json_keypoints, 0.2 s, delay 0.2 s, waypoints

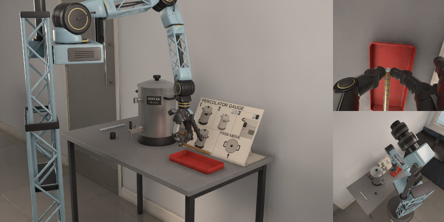R 585 -15 861, -3 -4 -100, 90 43 -4, 7, tips 0 -18 175, 30 99 175, 0 13 177, -30 108 170. Base. Camera -148 -1867 1519, 32 92 -24, 94 -33 0
{"arm": {"points": [588.8, -10.1, 980.9, 573.1, -20.6, 861.6, 597.4, -9.0, 860.5], "thumb": [0.0, -17.8, 175.0], "index": [30.3, 98.8, 175.3], "middle": [0.0, 12.5, 177.0], "ring": [-30.3, 107.7, 170.4]}, "base": [0.0, 0.0, 0.000]}

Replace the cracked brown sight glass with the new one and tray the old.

{"arm": {"points": [588.1, -13.2, 959.6, 577.8, -18.5, 839.7, 596.1, -10.4, 839.5], "thumb": [0.0, -1.5, 167.9], "index": [30.3, 99.2, 175.0], "middle": [0.0, -12.9, 164.2], "ring": [-30.3, 108.4, 170.0]}, "base": [0.7, 0.0, 0.000]}
